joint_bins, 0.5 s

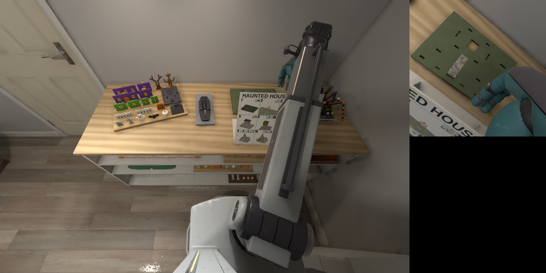R joints 22 108 176 3 -100 -18, 633 -213 304, -48 3 -88, 88 -4 -48, 55, tips 15 13 122, 23 83 123, 6 83 123, -9 31 78, -18 32 70. Torso joints 613. Base. Head 0 57. Camera 24 170 800, 54 0 -84, 0 -100 0

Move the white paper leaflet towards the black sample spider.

131 124 128 128 130 126 152 128 128 128 128 128 128 128 128 128 128 128 128 128 128 128 128 128 128 128 128 128
